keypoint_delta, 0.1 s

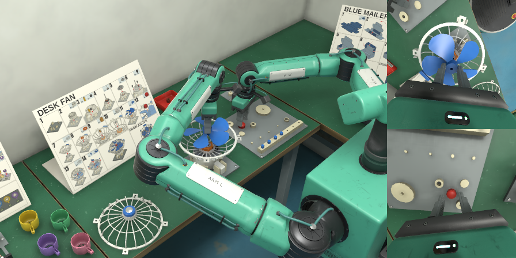R 201 1127 1357, 0 100 0, -54 0 -84, 36. L 60 999 1167, 0 100 0, 1 0 -100, 29. Base. Camera 1168, 1 65 76, 100 -1 0

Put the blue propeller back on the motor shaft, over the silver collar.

L499500500498500529502500471 B500500500
